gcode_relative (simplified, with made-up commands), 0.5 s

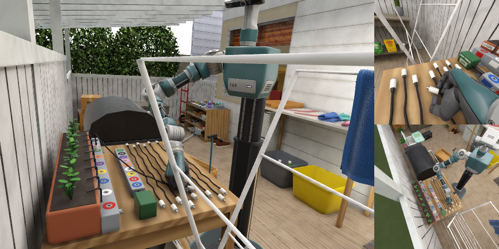R 473 48 -2, -19 44 -88, 91 41 0, 9, tips 17 29 106, 18 63 106, 7 43 74, -10 40 65, -21 39 60. Base. Camera 1053 484 421, -76 -61 -25, -64 77 6

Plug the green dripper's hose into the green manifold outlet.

G91 G1 X0.3 Y0.1 Z-0.2 A0.0 B0.0 C0.0 S4.4
M100 (thumb) 0.7 4.5 0.1
M100 (index) -0.2 0.2 -0.7
